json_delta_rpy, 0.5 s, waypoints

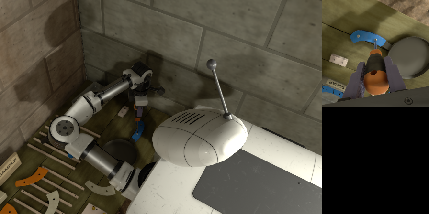R 510 -330 190, 1 0 -100, -64 77 -1, 30. Base. Camera 83 434 1237, 26 -60 -76, -87 -49 9

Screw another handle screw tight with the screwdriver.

{"arm": {"position": {"x": 0.0, "y": -0.3, "z": -6.9}, "rotation": {"roll": 0.6, "pitch": 0.2, "yaw": -30.0}, "grip": 0.19}, "base": {"forward": 0.1, "left": 0.0, "turn_left": 0.0}}
